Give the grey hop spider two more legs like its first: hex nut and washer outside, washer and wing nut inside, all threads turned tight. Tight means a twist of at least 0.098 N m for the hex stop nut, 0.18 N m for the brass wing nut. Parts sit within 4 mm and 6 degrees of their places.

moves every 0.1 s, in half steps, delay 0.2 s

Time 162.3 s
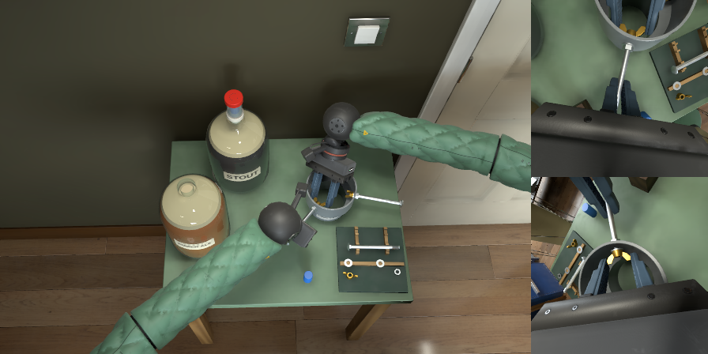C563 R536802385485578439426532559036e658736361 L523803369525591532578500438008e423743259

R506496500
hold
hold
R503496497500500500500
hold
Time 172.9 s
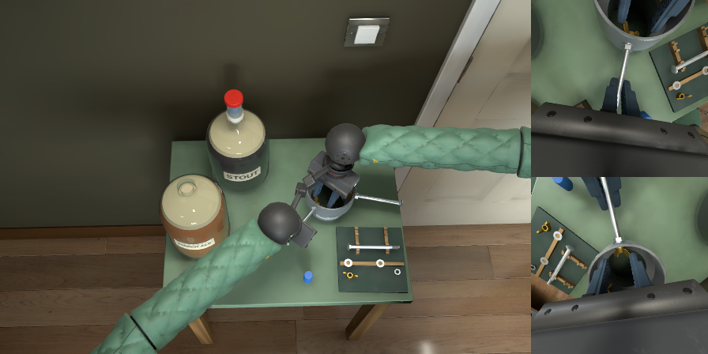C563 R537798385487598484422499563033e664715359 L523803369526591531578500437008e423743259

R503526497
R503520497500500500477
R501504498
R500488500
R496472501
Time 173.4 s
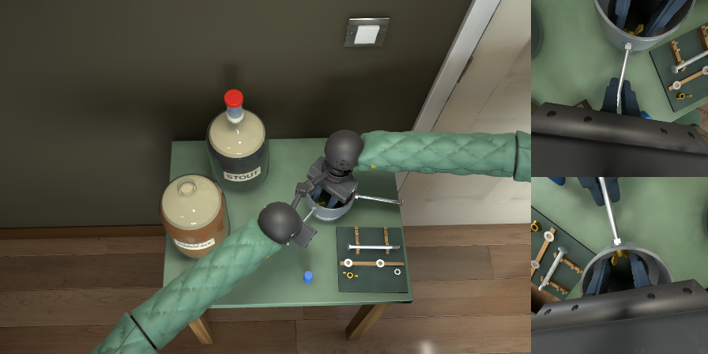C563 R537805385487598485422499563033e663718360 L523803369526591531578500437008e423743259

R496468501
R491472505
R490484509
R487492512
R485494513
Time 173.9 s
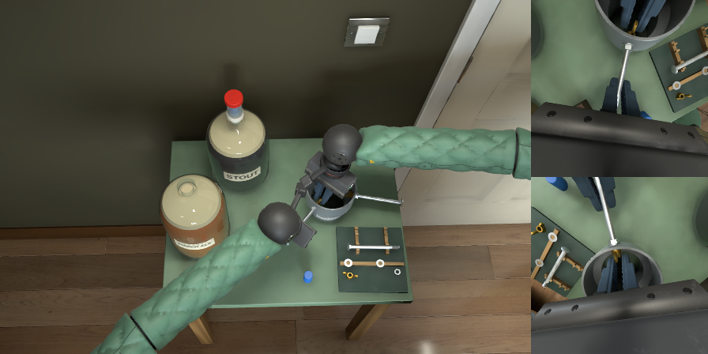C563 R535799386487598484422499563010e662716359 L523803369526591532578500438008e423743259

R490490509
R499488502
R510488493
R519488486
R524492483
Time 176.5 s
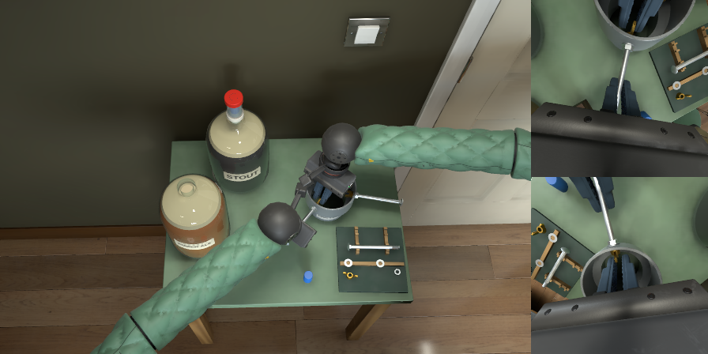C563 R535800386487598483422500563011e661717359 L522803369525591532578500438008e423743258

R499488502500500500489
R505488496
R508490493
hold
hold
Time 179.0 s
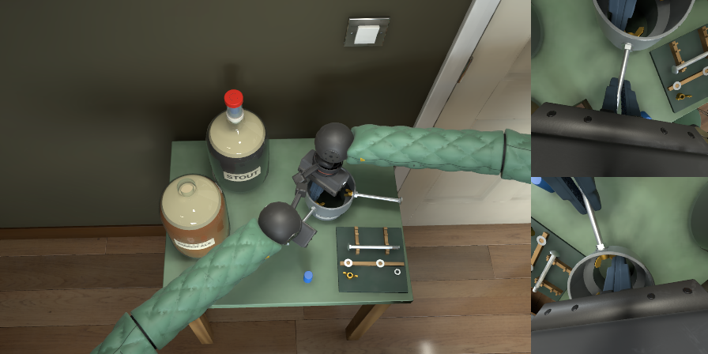C563 R532803388487598484423500563000e657718359 L523803369525591532578500438008e423743259

R505508496
R505506496
R505504496
hold
hold
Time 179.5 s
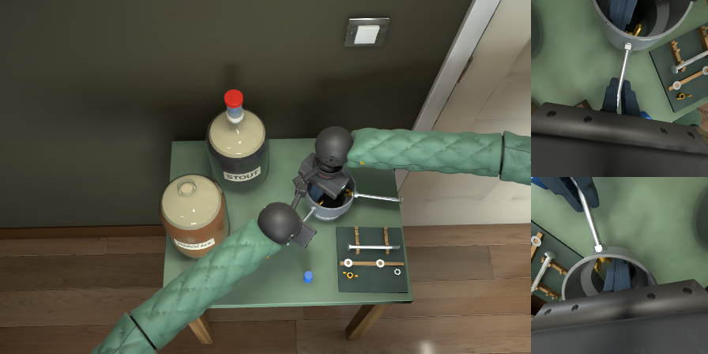C563 R532807388486598484423499563000e658720360 L523803369526591532578500437008e423743259

R502498499
R506496505
R511494509502500501514
R515492508509500508500
R516492504518500518500
R516490497527500529500
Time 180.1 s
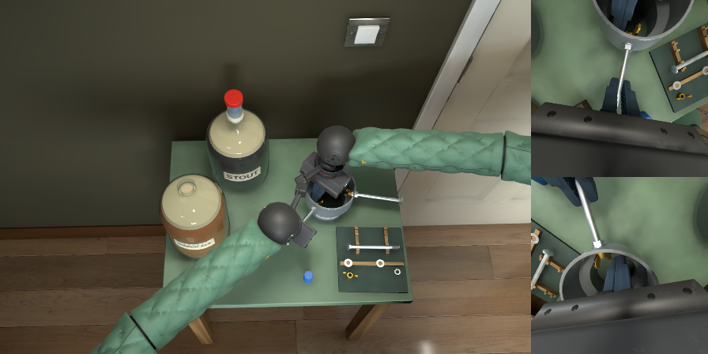C563 R534807390486598485423498563001e658720360 L523803369526591532578500437008e423743259

R513486494534500536500
R512486490534500536500
R504488486527500529500
R495492483516500518500
R490496480504500507486
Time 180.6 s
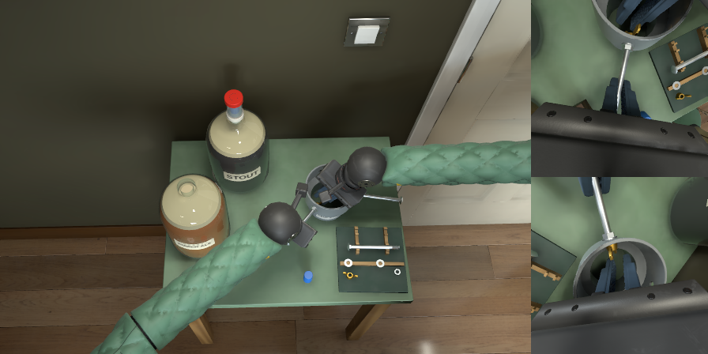C563 R536805389460591510428462558014e676717359 L523803369525591532578500438008e423743259

R492498486
hold
hold
hold
hold
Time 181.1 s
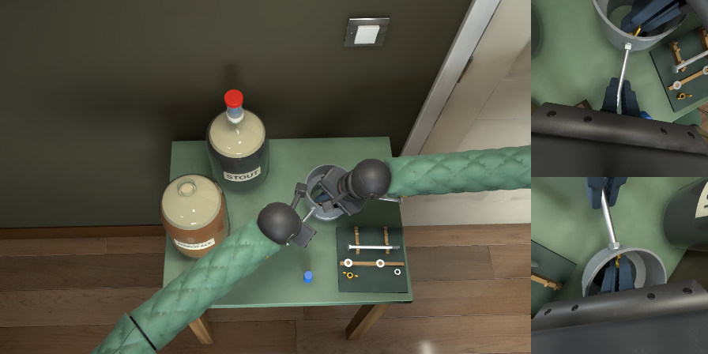C563 R535804386455588513430456556003e679716359 L523803369526591532578500437008e423743258

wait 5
R501498498
hold
hold
R503500497492500488500
R503502497483500476500
R503504495479500471500
R505506494478500469500
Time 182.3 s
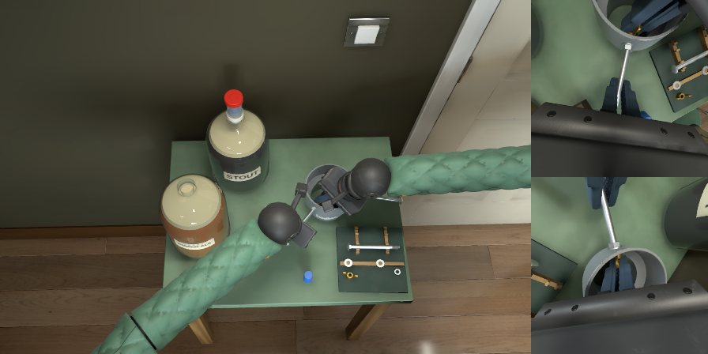C563 R535804386458590511429459557003e677716359 L523803369526591532578500438008e423743258

R505506494476500469500
R505506494476500469500
R505506494478500469500
R505506494478500469500
R505506494476502469500
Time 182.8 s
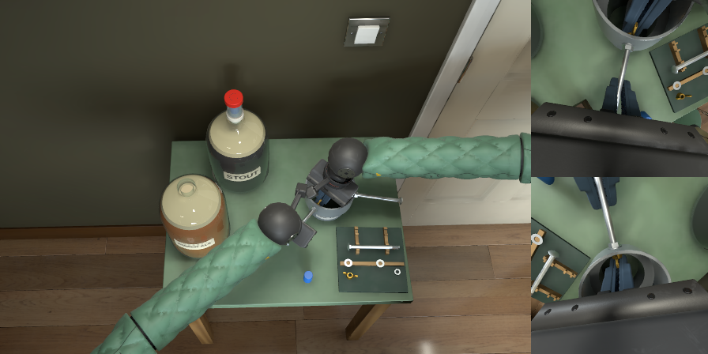C563 R536805385483598491422492562003e664716359 L523803369525591532578500438008e423743259

R505506494476502469500
R505506494477500471500
R505506494477500471500
R505504494476500469500
R505504494476500469500
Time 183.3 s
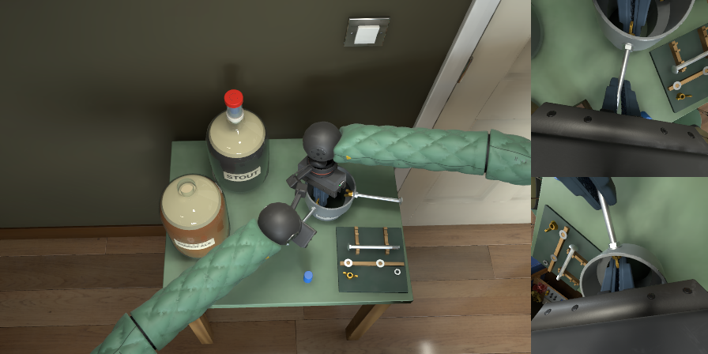C563 R536805384508595471424525560003e648719359 L523803369525591532578500438008e423743259

R505504494476500469500
R505504494479500473500
R505504494489500483500
hold
hold
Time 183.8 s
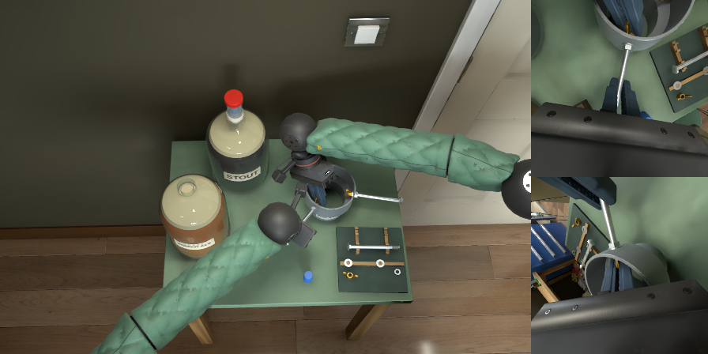C563 R537804384532582452435556551003e630725356 L523803369525591532578500438008e423743259

R503496497500500500500
hold
hold
hold
R503496497
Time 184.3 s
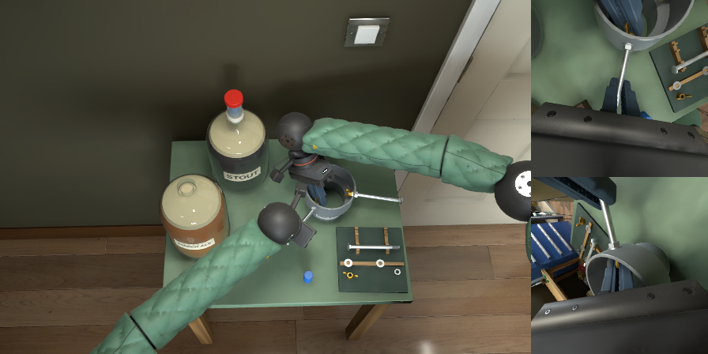C563 R537804384534580450436559550003e629726356 L523803369526591532578500438008e423743259

hold
hold
hold
R503496497500500500510
R503496497500500500506
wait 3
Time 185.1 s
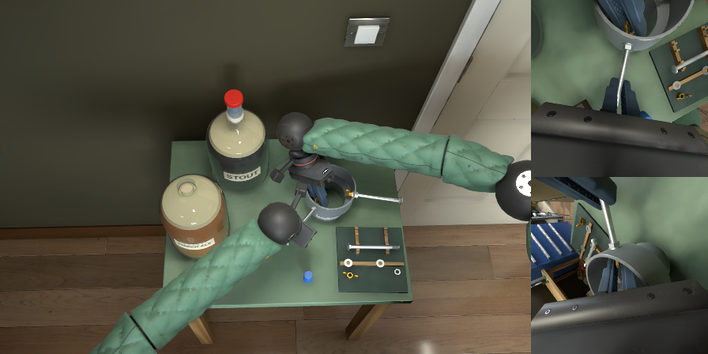C563 R537804383534580450436559550013e629725356 L523803369526591532578500437008e423743259

R503496503
R503490510502500501500
R502486514509500510500
R502482514517500522493
R499478511527500534500
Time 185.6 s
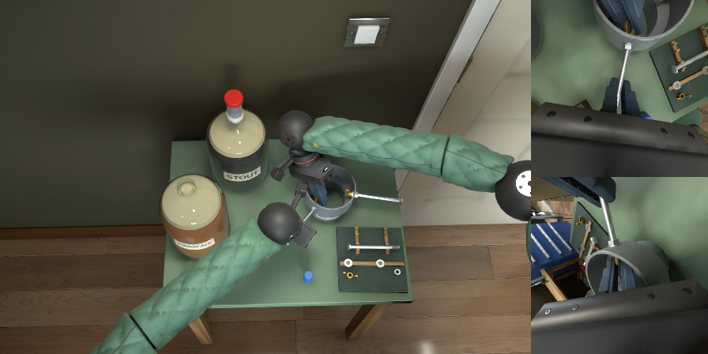C563 R537803385534581451436557551007e629725356 L523803369526591532578500437008e423743259

R496474509536502546500
R495474504539502549500
R494476502539500547500
R492482494525500536500
R491490490509500524500
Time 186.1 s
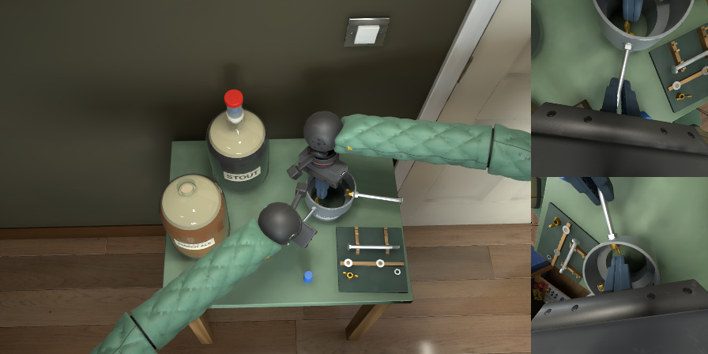C563 R536798387502597476423517562000e650715358 L523803369525591532578500438008e423743259

R493498490500500513500
hold
hold
hold
hold
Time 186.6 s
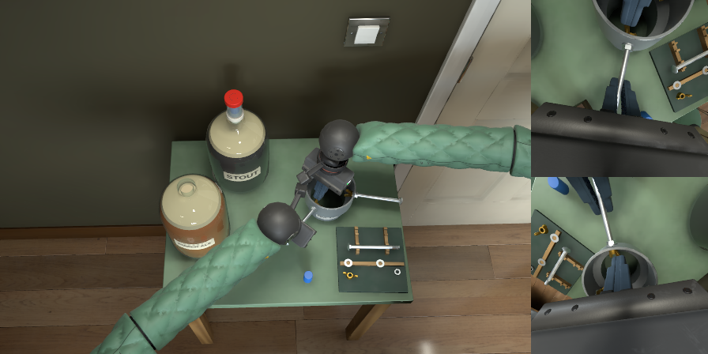C563 R534797386487598484422500562000e660714359 L523803369526591532578500437008e423743258

hold
R500500500
R498504501
R496506501
R497506503
R497510503
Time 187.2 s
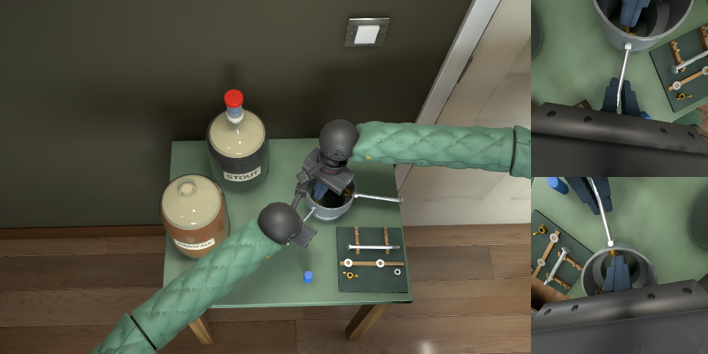C563 R534797386487598484422500562000e660715359 L523803369526591532578500437008e423743259

R495512504
R495514504
R495518504
R497518503
R498518501
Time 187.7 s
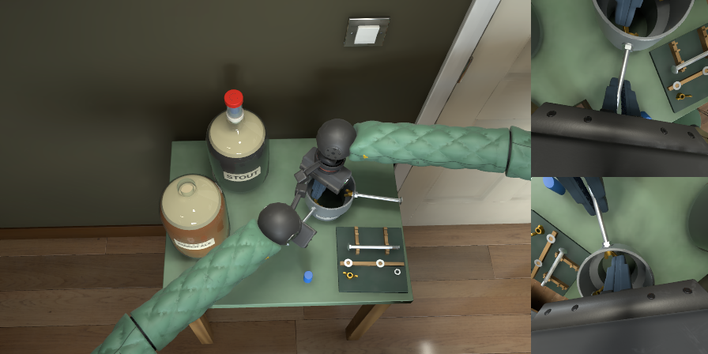C563 R533798388487598483422501562000e658716359 L523803369526591532578500438008e423743259

R498520501
R498522501
R500524500
R502498499500500500500 L502498499500500500500
R500494500
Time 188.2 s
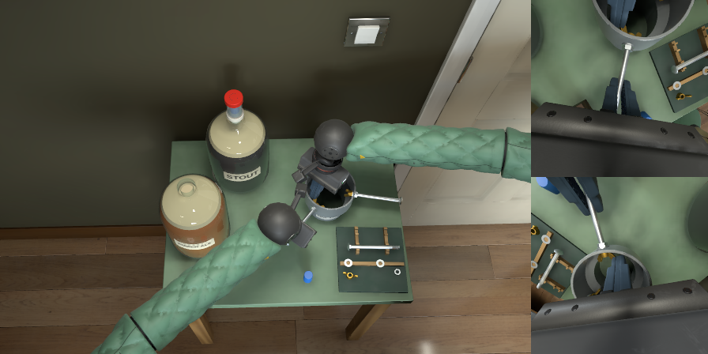C563 R532800388487598483422501562000e657717359 L523803369526591532578500438008e423743259

R499496498
hold
hold
hold
R506496507502502501500
R512492513 L503498497500500500514
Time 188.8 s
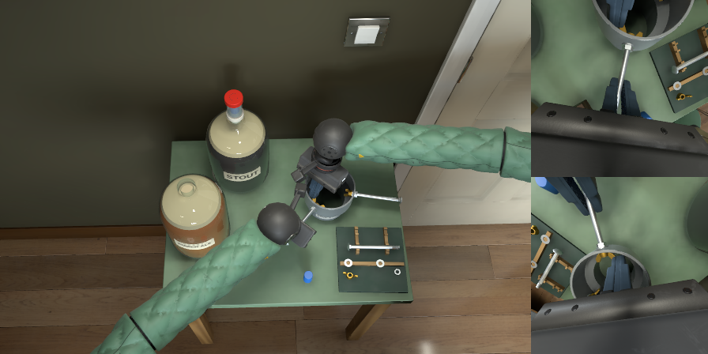C563 R531800389488598483422501562000e656717359 L523803369526591532578500438008e423744258

R512486513
R507476504
R507458502501496502500
R512446505502488501520 L501494498
R521448508507470502500 L502486499
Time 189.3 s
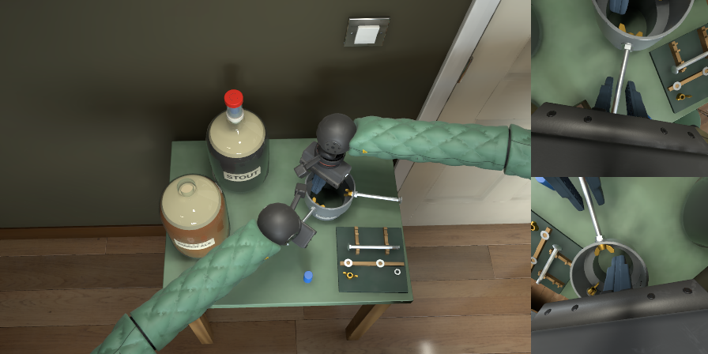C563 R533797391487598484422500563000e658716359 L523804369526591532578499438022e423744258

R531460512511452501500 L502474499
R541476517515434502500 L503460495499506502500
R550484521518420503500 L504450491499512502500
R552488520517412501500 L509450483499526502500
R552490520516412499500 L519458473499540502500
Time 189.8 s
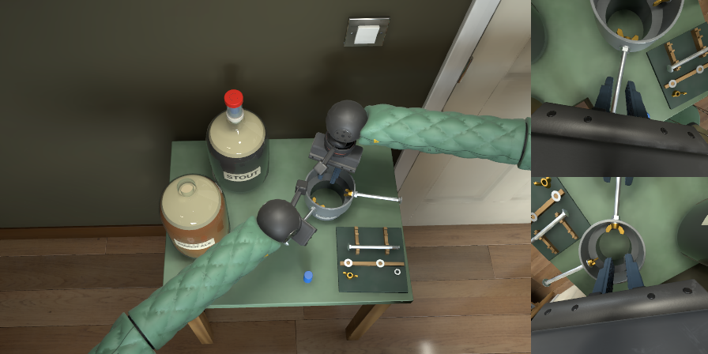C563 R540787395491599489404494527020e663712359 L523798368526591531577500436022e423742258

R547492519516414497500e515504500 L539476470499552502500
R545498518513422496500 L564494471498558501500e521506542
R536508515509438495500 L601514476498562499500e538516572
R526520509505460496500 L628532483499562498500e555526596
R514524504504478499500 L651550489501558496500e570540611
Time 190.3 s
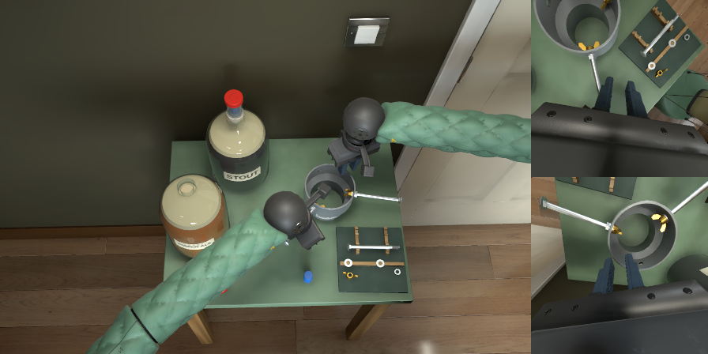C563 R552786400498600498411497454020e671711358 L532792362535592517544500410022e424740261

R506520500 L650558493503550495500e575548607
L615554495503536495500e564546581
R501500496 L574546495501522498500e547538555
R501496496 L530526497501508498500
L512514499
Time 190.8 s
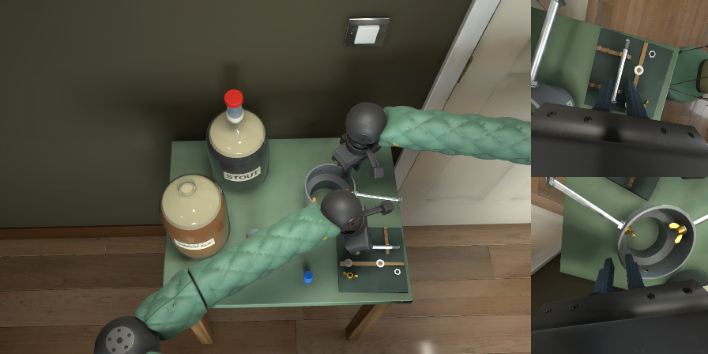C563 R554791401499600499419499442020e673714359 L566805360542591501502500400022e440748285

L502504499500500500500
hold
hold
hold
hold
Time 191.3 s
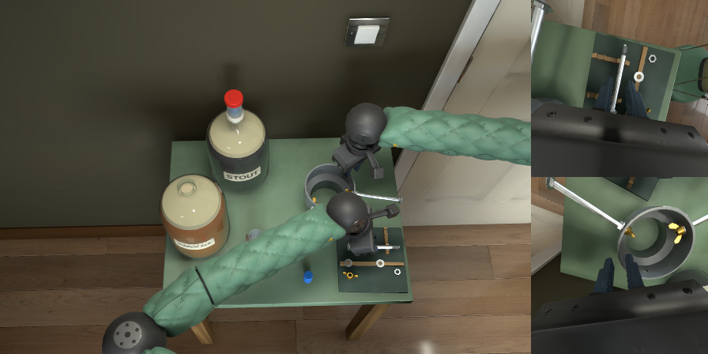C563 R554791401499600499419499442020e673713359 L568809360542591500500500400022e442751288

L501500498
L502506499
R502500499 L502510499
R501506502502498499500 L502510499
R501508502 L501508498
R500508500501498498500 L501508498
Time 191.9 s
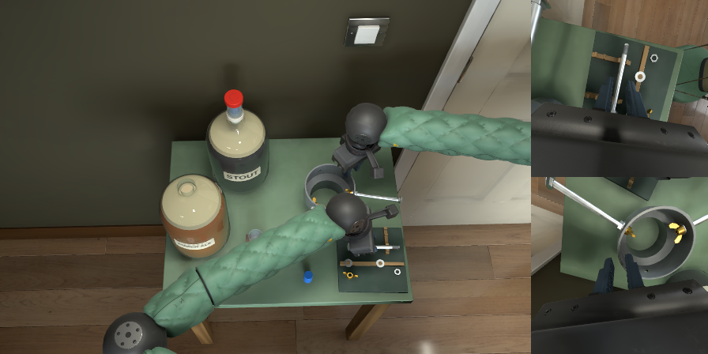C563 R554792401499600500419499442020e673714359 L568810360542591500500500400022e442751288

R500506500 L502508499
R500508500 L502510499
R502508499 L502510499
R503508497 L501508498
R503506497 L501508498
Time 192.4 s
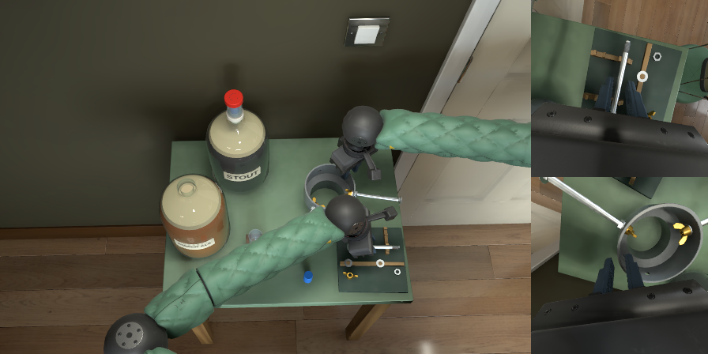C563 R554795402500600500419501441020e671715359 L568814360542591500500500400022e443753287

R502508499 L501508498
R502508499 L502508499
R502508499 L502508499
R501506498 L502508499
R501504498 L502506499
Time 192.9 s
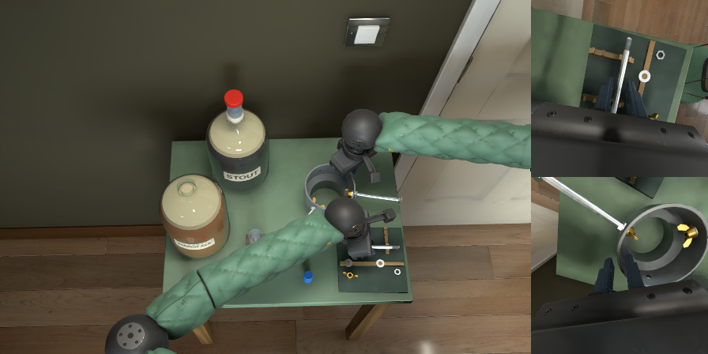C563 R554798402500600500419501441020e671716359 L568816360542591500500500400022e443754287

hold
hold
R504496499500500500480 L503498497500500500478
hold
hold
R501498498 L502496499
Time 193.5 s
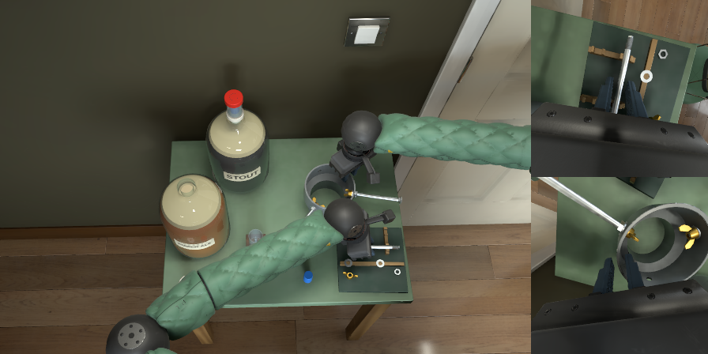C563 R554799402500600500419501441020e671717359 L568818360543591500500500400022e443755287

hold
hold
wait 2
L501488498
L501476498
L497458497
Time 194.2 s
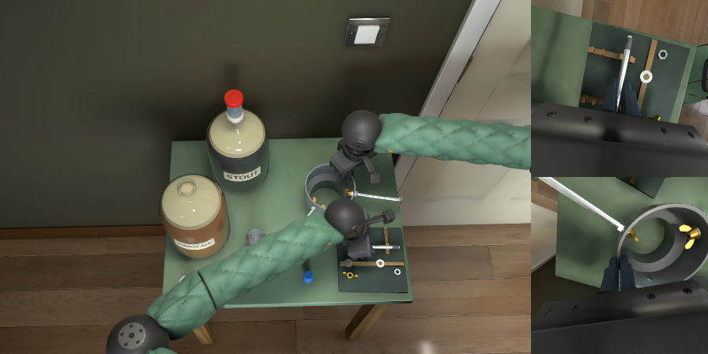C563 R554799402500600500419500441005e671717359 L568818360543590500500500400008e443755287

L490444493501498496500e491482492
L469442486502496487500e468486462
L448444478504494478500
L422454469504492470500
L410462462504492465500
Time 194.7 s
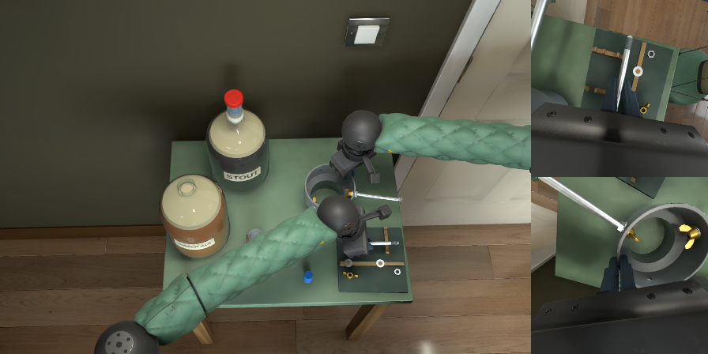C563 R554799402500600500419500441005e671717359 L564807358548588502502501400008e439751283

L403466462506490463500
L403464460505490461500
R502496501500494500500 L401464460503490462500e453512370
R502496506500486500500 L403464460503492462500e461506374
R501494510500476500500 L401464460503492462500e469502380
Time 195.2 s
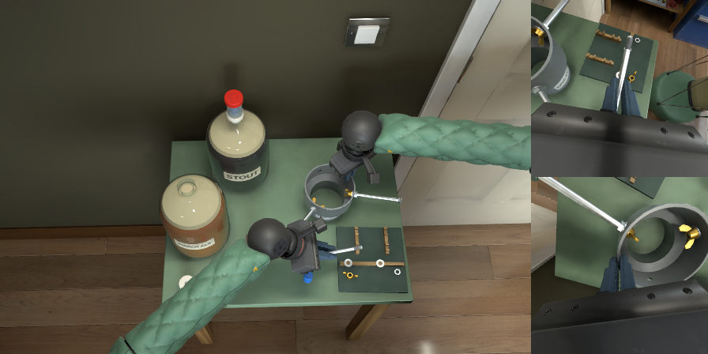C563 R554799402500600500420500441005e671717359 L539797349572568510511504401008e421755249

R499494511500466500500 L405464461503492462500
R498494513500456500500 L413466467502494466500
R496494514500450500500 L427472471502496470500
R494494514500450500500 L453478481500498479500
R491494511501450502500 L476486488501498489500
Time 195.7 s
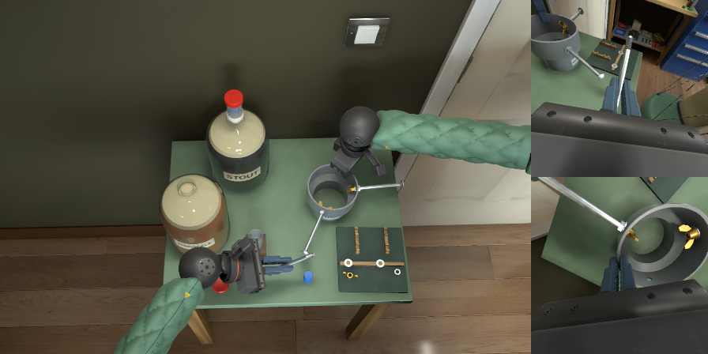C563 R553798405501600500440501420005e670719360 L514789340589541518519501402008e412754217

R490496509501450502500 L494494493
R489496505500448500500
R488496501500450500500 L504496499500500500500
R487496500500450500500 L502496499
R489496499500450500500e471514502
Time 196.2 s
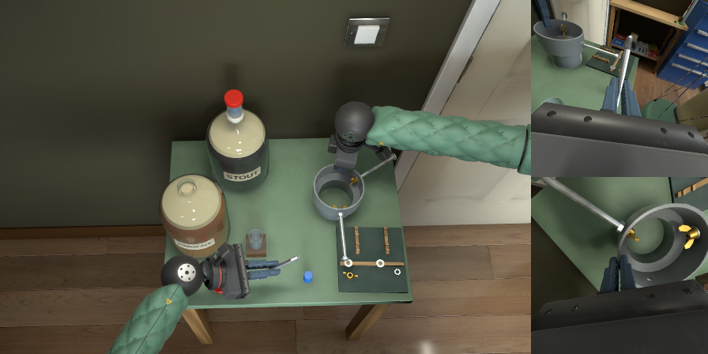C563 R550798407500600501483501401005e667722360 L509787338592534519520500402008e412753210

R489496497500450500500e471508500
R490494493500448500500
R491496490498450501500
R490496488500452500500
R492496488500456500500
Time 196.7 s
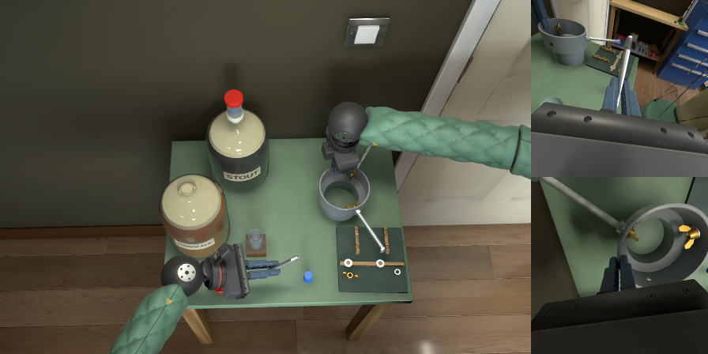C563 R546798407500600501530501405005e664723360 L509787338592534519520500402008e412753210

R492498488500464500500
R497498490500476500500
R500498494500488500500
R501498498500494500500
hold
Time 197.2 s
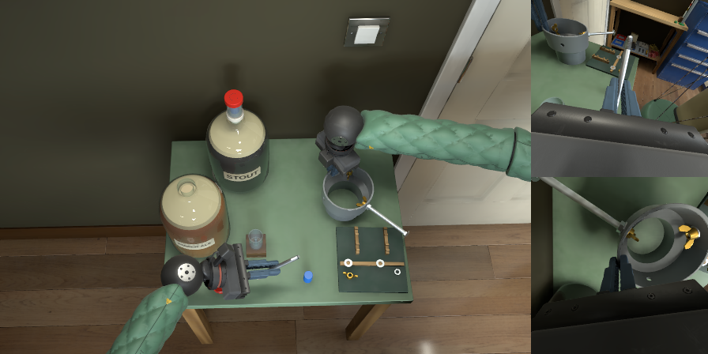C563 R544799404500600500558500419005e662724360 L509787338592534519520500402008e412753210

R502498499501498502515
R504496499501500502500
hold
hold
hold
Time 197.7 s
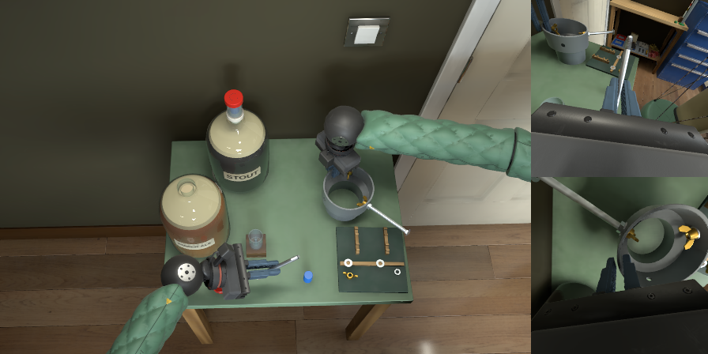C563 R544799405500600500559500419020e662724360 L509787338592534519520500402008e412753210

hold
R501488498
R501476498
R505458494500498500500
R511448486500494500500
R522448469500484500500
R535458448500472500500
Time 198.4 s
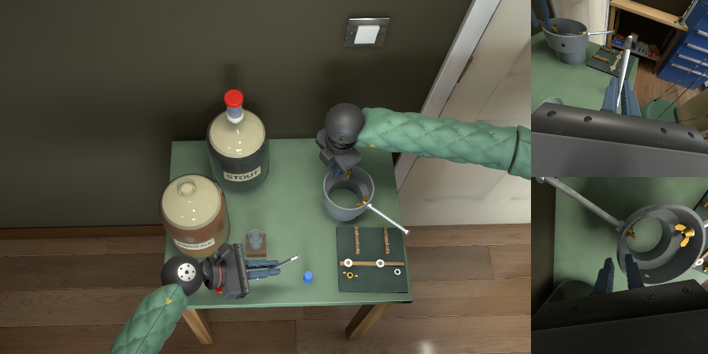C563 R544795404500600500560500420020e663722360 L509787338592534519520500402008e412753210

R549472432500462500500
R557484417500454500500e557492496
R561496409500450500500
R562504407498450501500
R563514409498450499500
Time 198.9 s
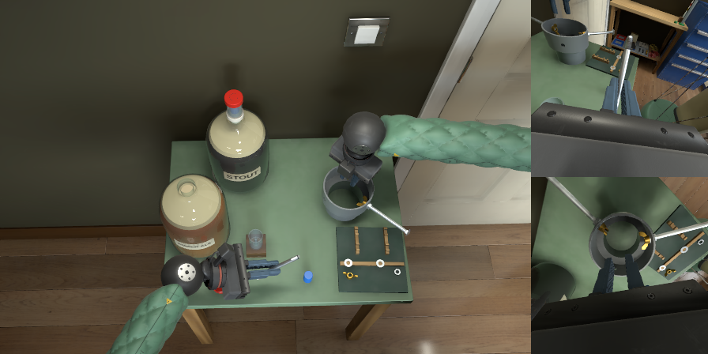C563 R553786390500600501579501439020e676717359 L509787338592534519520500402008e412753210

R563524409498450499500
R562534407499450498500e552520493
R562542407500450500500e550522492
R562550407498450501500e550530492
R561556411498452499500e541534492
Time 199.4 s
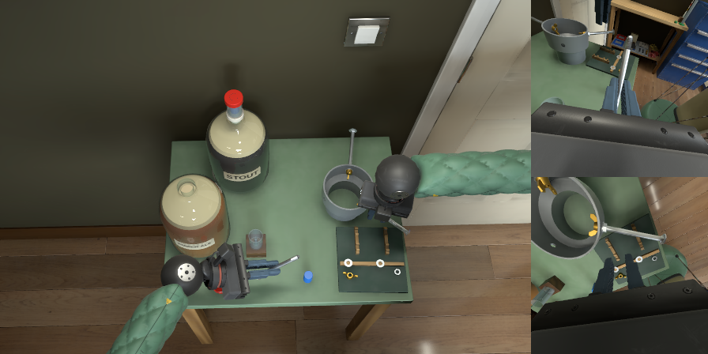C563 R569790367500600501598500479020e694718356 L509787338592534519520500402008e412753210

R553556424499458498500
R541556440500468500500
R524546462498480501500
R513534481498490499500
R505518494
